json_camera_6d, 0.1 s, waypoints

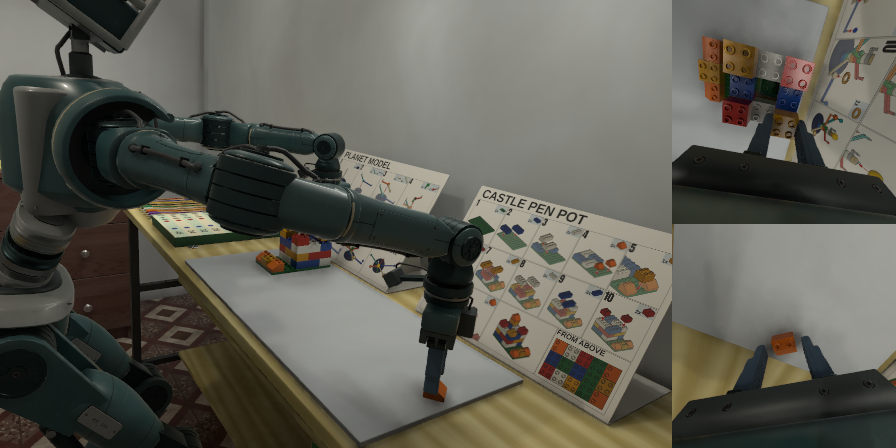R 147 225 751, -8 96 25, 34 -21 92, 48. L -30 18 1240, -7 96 26, 85 -8 53, 30. Base. Camera 441, 8 -96 -26
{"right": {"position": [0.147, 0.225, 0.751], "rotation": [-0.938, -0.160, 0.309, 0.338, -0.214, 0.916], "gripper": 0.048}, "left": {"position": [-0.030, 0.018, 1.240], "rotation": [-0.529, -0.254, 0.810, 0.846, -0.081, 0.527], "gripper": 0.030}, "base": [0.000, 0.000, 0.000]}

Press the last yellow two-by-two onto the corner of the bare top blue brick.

{"right": {"position": [0.147, 0.236, 0.753], "rotation": [-0.937, -0.165, 0.308, 0.339, -0.216, 0.916], "gripper": 0.048}, "left": {"position": [-0.030, 0.028, 1.243], "rotation": [-0.521, -0.255, 0.814, 0.851, -0.078, 0.520], "gripper": 0.000}, "base": [0.000, 0.000, 0.000]}
